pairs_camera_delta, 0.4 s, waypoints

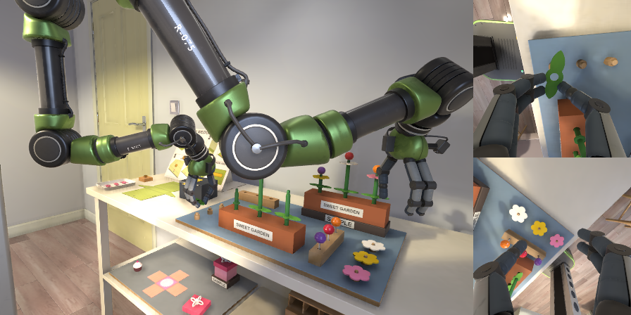R 339 88 558, -3 99 16, 9 16 -98, 79, tips 0 -49 146, 12 47 147, -12 47 147. L -115 137 843, -7 97 22, 75 -9 66, 17, tips 0 17 145, 12 -17 146, -12 -17 146. Camera 1114, 3 -99 -16

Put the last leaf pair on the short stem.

R: position x=+0 y=+0 z=+0 grip=+1 thumb thumb_x=+0 thumb_y=+0 thumb_z=+0 index index_x=+0 index_y=+0 index_z=+0 middle middle_x=+0 middle_y=+0 middle_z=+0 | L: position x=+95 y=-65 z=-44 rotation rx=+0.5 ry=-14.7 rz=-2.4 grip=-15 thumb thumb_x=+0 thumb_y=-4 thumb_z=-1 index index_x=+0 index_y=+3 index_z=-1 middle middle_x=+0 middle_y=+4 middle_z=-1
